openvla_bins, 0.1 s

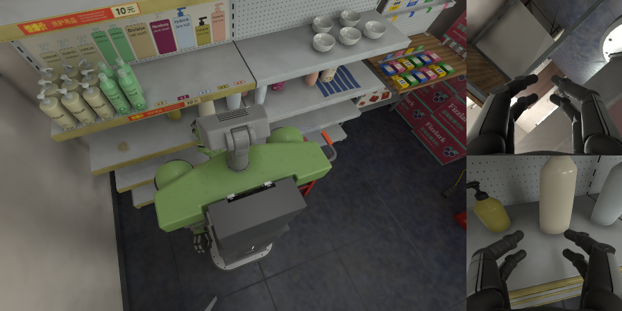R -178 -187 1281, -16 -57 81, 99 -14 10, 64, tips 19 -40 146, 18 40 146, -18 40 146, -18 -40 146. L -172 561 1301, 20 94 -29, 65 9 75, 20, tips 18 18 146, 18 -18 147, -18 -18 147, -18 18 147. Base. Camera 1863, 0 -47 -88

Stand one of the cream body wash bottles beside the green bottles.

132 126 128 130 130 131 130 128 128 128 128 128 128 128 128 128 128 128 128 128 128 128 128 128 128 39 128 128 128 128 128 128 128 128 128 128 128 128 128 128 128
